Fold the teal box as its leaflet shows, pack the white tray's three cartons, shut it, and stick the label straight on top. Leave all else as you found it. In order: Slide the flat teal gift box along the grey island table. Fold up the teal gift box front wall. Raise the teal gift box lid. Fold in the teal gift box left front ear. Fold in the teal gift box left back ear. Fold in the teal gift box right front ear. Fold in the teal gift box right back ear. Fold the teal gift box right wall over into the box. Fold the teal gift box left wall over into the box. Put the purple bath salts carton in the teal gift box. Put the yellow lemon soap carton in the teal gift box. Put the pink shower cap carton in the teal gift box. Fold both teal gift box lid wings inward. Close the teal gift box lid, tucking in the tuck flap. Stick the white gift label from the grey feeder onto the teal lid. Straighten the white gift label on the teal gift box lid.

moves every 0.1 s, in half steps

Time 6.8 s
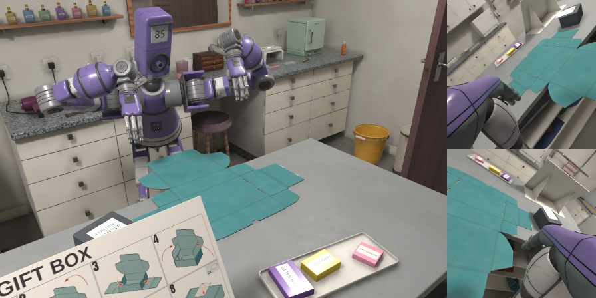C526 R422625537500600500525500403096t515488623i521606624m504606625r487607622e343599558 L507610590500600500474500597096t515512623i521394624m504394625r487393622e541611653

hold
R500496500 L500496500
R500488502e504504496 L500488502e500494494
R500476502e508502494 L500478502e500486492
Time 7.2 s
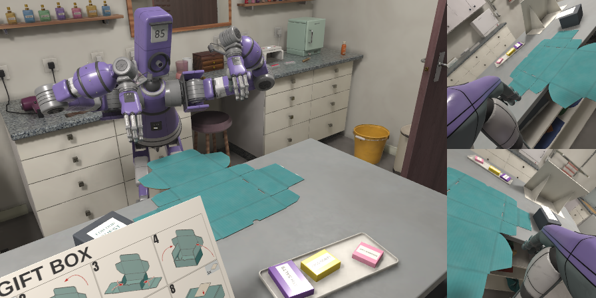C526 R422624537500600500525500403096t515488623i521606624m504606625r487607622e344599558 L508608591500600500474500597096t515512623i521394624m504394625r487393622e541611653

R500468502e510494494 L500468502e500476490
R500460500e508482498 L500460500e500468494
R500452500498500500500e510476500 L500452500e498462490
R500454500e510476500 L498454500e498466486
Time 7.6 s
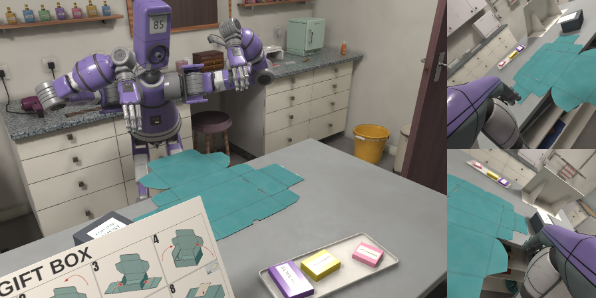C526 R422614537500600499525499403096t515488623i521606624m504606625r487607622e346596558 L507599591500600500474500597096t515512623i521394624m504394625r487393622e541604651

R500456500e508474502 L498458500498500500500e498466490
R500456500e506470502 L500458500e498462496
R500454500e506466504 L500452500e496456494
R500458500e506468504 L500456500e498462494
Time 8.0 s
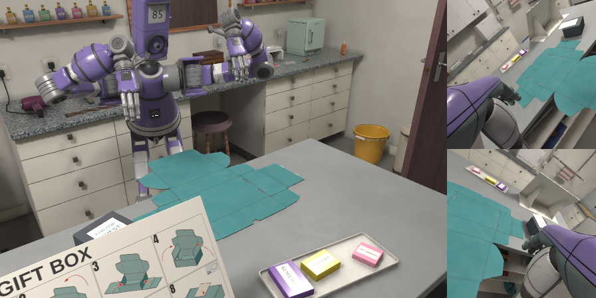C526 R422606537500600499525499403096t515488623i521606624m504606625r487607622e347590558 L507591591500600499474501597096t515512623i521394624m504394625r487393622e540596649

R500458498e506468502 L500456500e496462494
R500464500e504472502 L500464500e498466498
R500456500e506468502 L500458500e498462494
R500452500e506464504 L500454500e498460494
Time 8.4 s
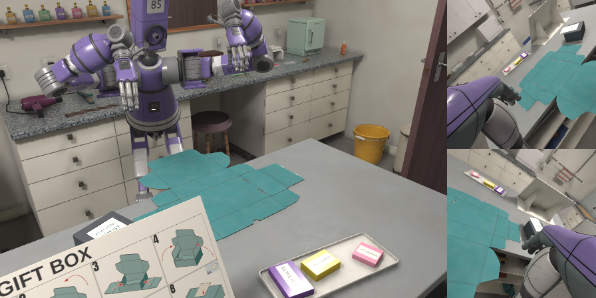C526 R422597537500600499525499403096t515488623i521606624m504606625r487607622e349584559 L507582591500600499474501597096t515512623i521394624m504394625r487393622e540589648

R500456500e504464504 L500456500e496458494
R500460500e504468502 L500458500e498460496
R500454500e506464502 L500454500e498456498
R500452500e506462504 L500452500e498454502
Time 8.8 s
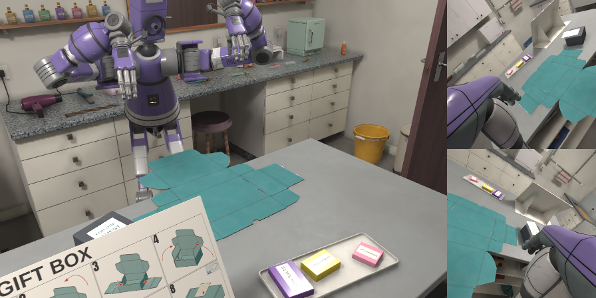C526 R422588537500600499525499403096t515488623i521606624m504606625r487607622e350576559 L507572591500600499474501597096t515512623i521394624m504394625r487393622e539580647

R500454500e506462504 L500454500e498454502
R500456500e506464504 L500456500e498456502
R500454500e506464504 L500456500e498456502
R500454500e506462504 L500454500e496452502
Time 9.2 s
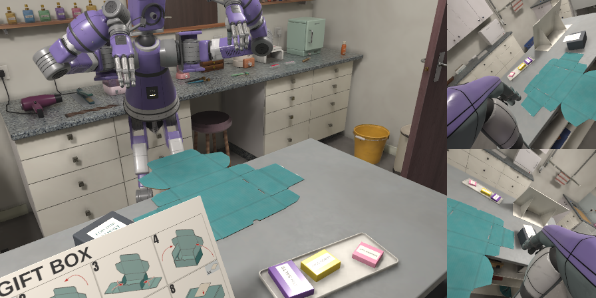C526 R422576537500600499525499403096t515488623i521606624m504606625r487607622e351568560 L507561591500600499474501597096t515512623i521394624m504394625r487393622e539570647

R500456500e506464506 L500454500e496454502
R500458500e506466506 L500456500e496458502
R500462500e506472506 L500462498e496462502
R500470498e504474506 L502472498e500464510
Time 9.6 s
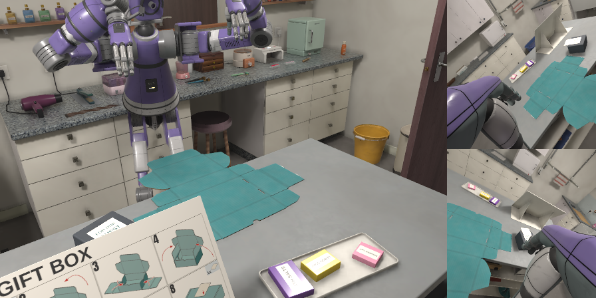C526 R422568537500600499525499403096t515488623i521606624m504606625r487607622e352561561 L507553591500600499474501597096t515512623i521394624m504394625r487393622e538562648

R502482498e504486506 L502482498e500474510
R500498498502500500500e506500502 L500494498502500500500e502488504
Re508510498
hold
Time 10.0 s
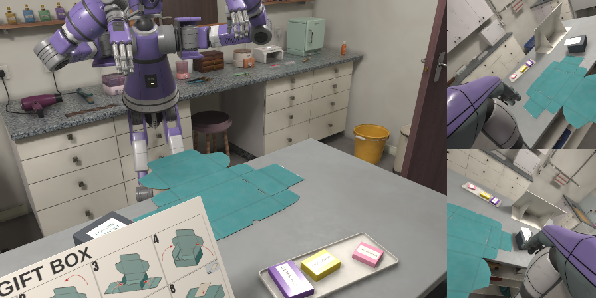C526 R422568537500600501525500403096t515488623i521606624m504606625r487607622e353561562 L507552590500600500474499597096t515512623i521394624m504394625r487393622e538558649

L500496502
hold
hold
L500500496
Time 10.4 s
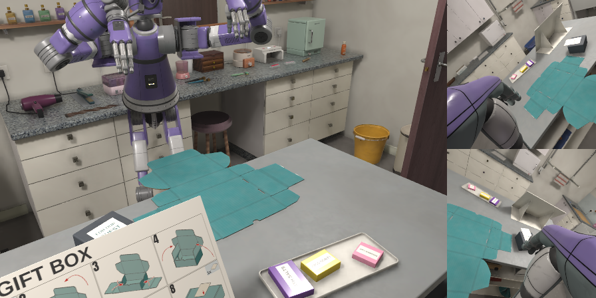C526 R422567537500600500525500403096t515488623i521606624m504606625r487607622e353561562 L507552590500600500474500597096t515512623i521394624m504394625r487393622e538558649

L496508486500502498500
L488522468502508496500
L479538448502512494500e493522460
L469554430502516494500e489532448
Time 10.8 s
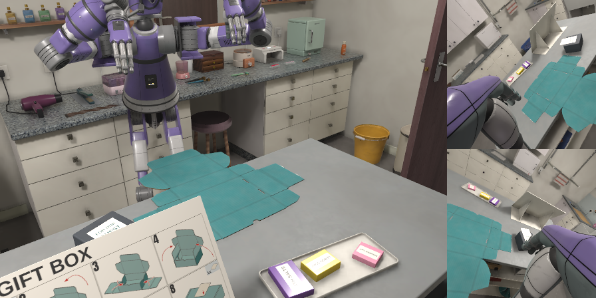C526 R422567537500600500525500403096t515488623i521606624m504606625r487607622e353561562 L506556584502600501479499598096t515512623i521394624m504394625r487393622e537560645

L457572415502522494500e483544438
L445588411500526492500e479556438
L431606409498528494500e469574432
L415620413498532496500e461588433
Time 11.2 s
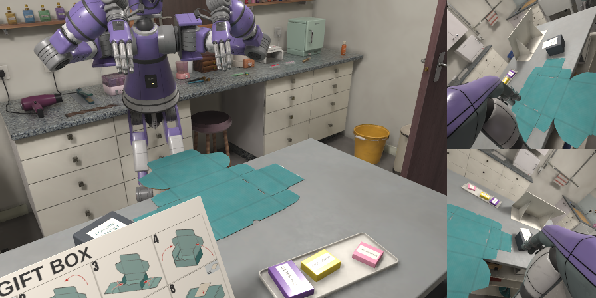C526 R422567537500600500525500403096t515488623i521606624m504606625r487607622e353561562 L493577563507600501499499600096t515512623i521394624m504394625r487393622e532572631

L401634421496534498500e451602441
L391634434494534500500e443610453
L379638450492536504500e432622467
L374632466490534506500e426624483
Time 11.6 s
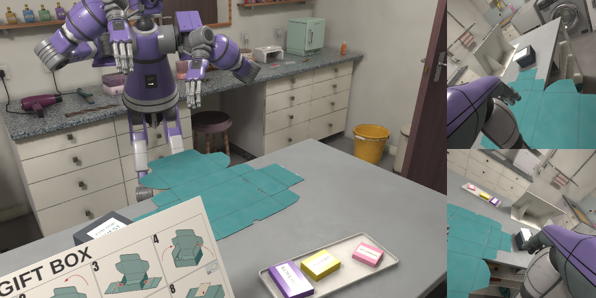C526 R422567537500600500525500403096t515488623i521606624m504606625r487607622e353561562 L470605550506600496524503597096t515512623i521394624m504394625r487393622e521594620

L374616482488530510500e424618499
L378602496488526512500e422610511
L386588506488522512500e422600521
L398570513488518512500e428584527
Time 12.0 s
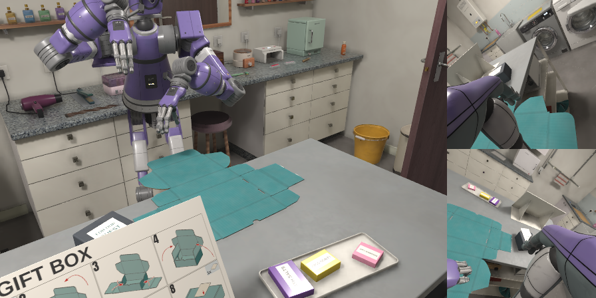C526 R422567537500600500525500403096t515488623i521606624m504606625r487607622e353561562 L445626549497599487540513591096t515512623i521394624m504394625r487393622e504617621

L416550515488512510500e438566529
L432538515492510508500e446552527
L452524511494506506500e460534521
L472514506496504504500e476520514
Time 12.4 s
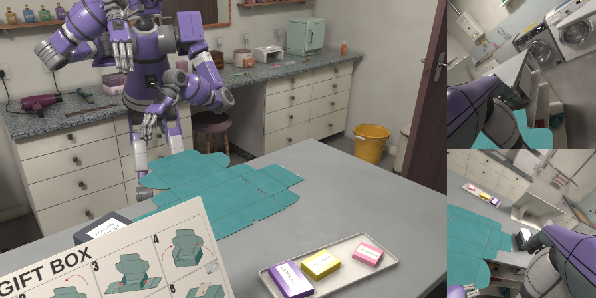C526 R422567537500600500525500403096t515488623i521606624m504606625r487607622e353561562 L432633551491598482545520587096t515512623i521394624m504394625r487393622e493628626

L488506502
L498502500
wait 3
R500504500502498500500
R500510498504496500500
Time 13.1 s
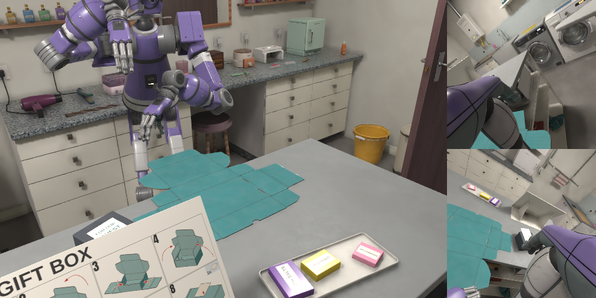C526 R422567537500600500525500403096t515488623i521606624m504606625r487607622e353561562 L431633551491598482545521587096t515512623i521394624m504394625r487393622e492629627

R496520496506492498500
R494530496508488496500e484534502
R490538496512484494500e480546504
R488546494514482492500e476554506
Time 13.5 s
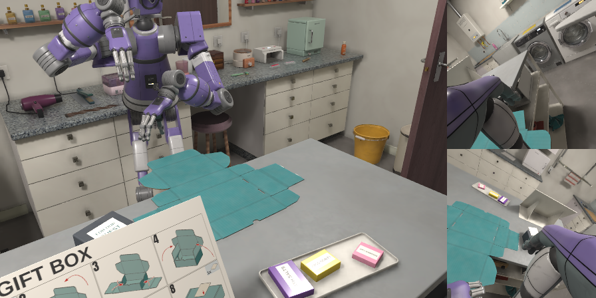C526 R421573536502600507534506406096t515488623i521606624m504606625r487607622e350567562 L431633551491598482545521587096t515512623i521394624m504394625r487393622e492629627

R484552492514480490500e470560512
R480560494512478488500e466566516
R474562496512476486500e462570523
R468572496512476484500e458576529
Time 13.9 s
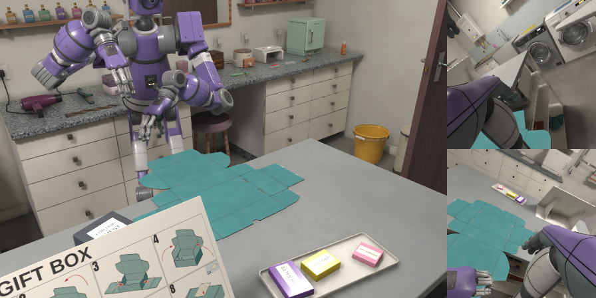C526 R417585535508598517549511413096t515488623i521606624m504606625r487607622e344581565 L431633552491598482545521587096t515512623i521394624m504394625r487393622e492629627

R464570496510478482500e453572537
R458576495506478482500e449572545
R452574497502480482500e447568553
R444574499500482482500e445562559
